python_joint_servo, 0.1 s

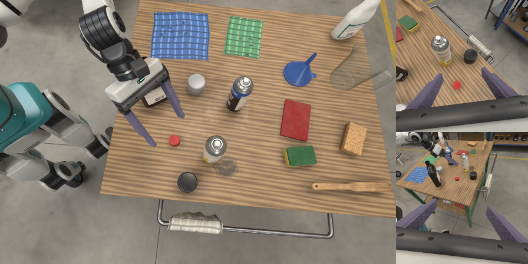R joints 79 37 -31 127 -78 90 36, 344 -31 1220, 21 72 -66, 85 -47 -24, 128. L joints 52 103 -44 124 -93 60 40, 445 434 1051, 58 -2 -81, 17 -97 15, 100. Torso joints 376. Camera 616 382 1566, -20 20 -96, 65 76 3
right.servo_j([1.382, 0.644, -0.540, 2.220, -1.360, 1.569, 0.627])
right.gripper.move(0.128)
left.servo_j([0.907, 1.799, -0.777, 2.163, -1.630, 1.039, 0.706])
left.gripper.move(0.100)
torso.move(0.376)

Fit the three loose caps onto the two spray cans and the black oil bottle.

right.servo_j([1.381, 0.645, -0.539, 2.219, -1.359, 1.569, 0.626])
left.servo_j([0.849, 1.519, -0.700, 2.109, -1.889, 1.254, 0.873])
